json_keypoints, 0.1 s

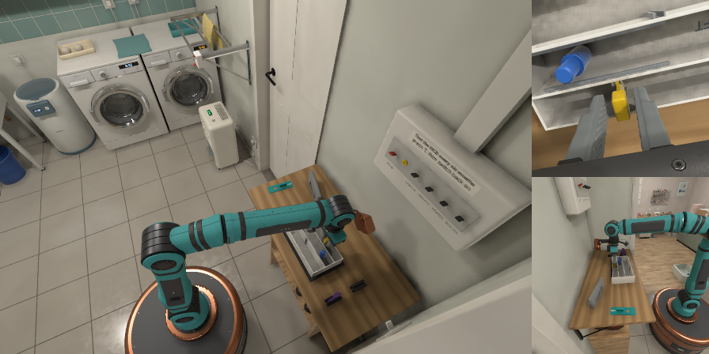R 602 -333 71, 0 1 -100, 34 94 1, 26. Camera 119 -498 1066, 43 44 -79, 71 -71 -1
{"arm": {"points": [602.0, -333.9, 191.4, 594.4, -354.8, 71.3, 609.9, -311.6, 71.5]}}

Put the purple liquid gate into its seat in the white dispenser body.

{"arm": {"points": [593.2, -341.9, 218.9, 585.6, -362.8, 98.8, 601.1, -319.6, 99.0]}}
